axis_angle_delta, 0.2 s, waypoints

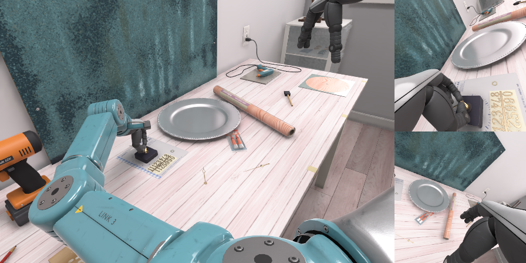R 542 -59 1102, 0 0 -100, 100 0 0, 96, tips 15 -12 123, 21 106 124, 4 106 125. L 721 354 783, 1 -17 -99, -99 15 -3, 0, tips 17 -36 105, 19 -54 107, 7 -44 70. Camera 57 296 1254, 83 -14 -54, -19 -98 -3

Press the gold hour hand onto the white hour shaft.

right position: 0.1 0.0 0.0; rotation: -0.55 0.83 -0.10 0.1
left position: -0.3 0.1 -1.1; rotation: 0.37 0.93 -0.07 0.7; thumb: 0.1 -0.4 -0.1; index: 0.0 0.3 0.0; middle: 0.0 0.0 0.0
